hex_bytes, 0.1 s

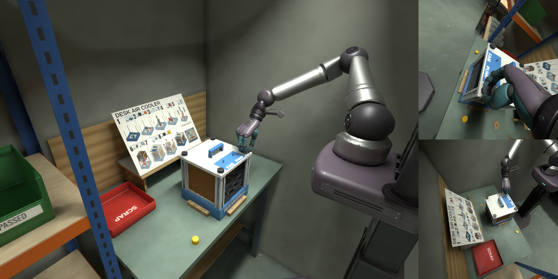R 172 484 854, 2 100 0, -78 1 -62, 20, tips 14 29 124, 23 63 125, 6 64 126, -10 43 56, -22 41 51. Base. Camera 735, 0 46 89, 100 -1 0

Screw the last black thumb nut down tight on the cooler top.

8008088007F27F9849F3A80A7EB80C8008008007FD7F17FB800800800800800800800800800
